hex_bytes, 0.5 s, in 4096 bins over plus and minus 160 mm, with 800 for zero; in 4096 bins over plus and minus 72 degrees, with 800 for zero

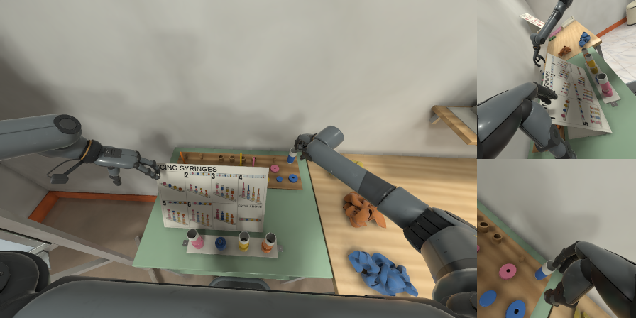R 285 628 528, -1 100 -1, -5 1 100, 45, tips 17 16 124, 26 78 125, 6 77 125, -13 40 67. L -332 497 309, 0 100 0, -96 0 -29, 96, tips 17 13 122, 29 -106 123, 6 -107 125, -13 -40 66. Base. Camera 785, 0 79 62, 100 0 0

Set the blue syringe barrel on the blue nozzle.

82BA839088047FE887889800800800800800800800800800800800800800800800800800800000800800800800800800800800800800800800800800800
